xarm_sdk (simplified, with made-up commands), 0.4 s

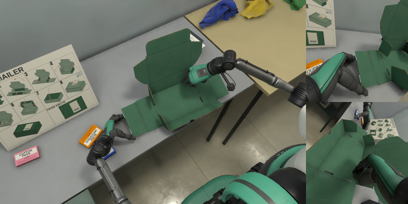R 569 -59 885, 34 -14 -93, 24 97 -6, 0, tips 15 41 123, 20 54 126, 5 51 125, -12 49 121, -27 49 109. L 555 294 835, -7 -77 -63, -100 8 2, 96, tips 15 13 123, 21 -106 124, 4 -107 125, -12 -107 122, -28 -104 102. Base. Camera 124 456 1777, 44 -29 -85, -52 -85 2
right.set_servo_cartesian([569.4, -58.7, 884.9, -176.4, 21.0, 167.4])
right.set_gripper_position(0)
right.move_thumb(15.4, 41.1, 122.9)
right.move_index(19.9, 53.9, 125.8)
right.move_middle(4.9, 51.4, 124.5)
right.move_ring(-11.7, 48.6, 120.8)
right.move_little(-26.6, 49.4, 108.5)
left.set_servo_cartesian([555.2, 294.0, 834.9, 178.6, -50.6, -93.5])
left.set_gripper_position(850)
left.move_thumb(15.5, 12.7, 122.6)
left.move_index(21.0, -105.7, 124.2)
left.move_middle(3.9, -106.7, 125.0)
left.move_ring(-12.5, -106.7, 121.6)
left.move_little(-28.0, -104.4, 102.2)
base.move(0.0, 0.0, 0.0)

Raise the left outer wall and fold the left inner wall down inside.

right.set_servo_cartesian([570.9, -55.6, 840.5, -176.4, 21.1, 167.5])
right.move_thumb(20.0, 69.3, 108.8)
right.move_index(18.8, 32.5, 116.0)
right.move_middle(5.0, 42.7, 119.6)
right.move_ring(-11.6, 45.9, 119.4)
left.set_servo_cartesian([551.5, 280.6, 838.3, 179.0, -54.8, -93.3])
left.move_thumb(15.7, 13.0, 122.9)
left.move_middle(3.6, -107.1, 125.4)
left.move_ring(-12.5, -106.9, 121.6)
left.move_little(-28.1, -104.4, 102.2)
